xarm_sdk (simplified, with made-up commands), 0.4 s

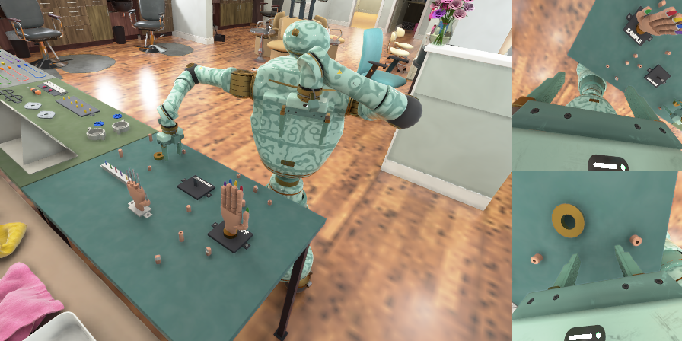R 207 -515 29, 0 0 -100, -93 38 0, 64. L 408 44 344, 0 0 -100, 0 -100 0, 110. Base. Camera 1187 72 749, -80 -16 -58, -25 97 7
right.set_servo_cartesian([207.0, -514.9, 28.6, -180.0, 0.0, -112.3])
right.set_gripper_position(495)
left.set_servo_cartesian([408.5, 44.3, 343.8, 180.0, 0.0, 0.0])
left.set_gripper_position(850)
base.move(0.0, 0.0, 0.0)

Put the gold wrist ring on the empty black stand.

right.set_servo_cartesian([209.6, -580.8, 58.8, -180.0, 0.0, -112.3])
left.set_servo_cartesian([408.3, 44.2, 343.8, 180.0, -0.1, 0.0])
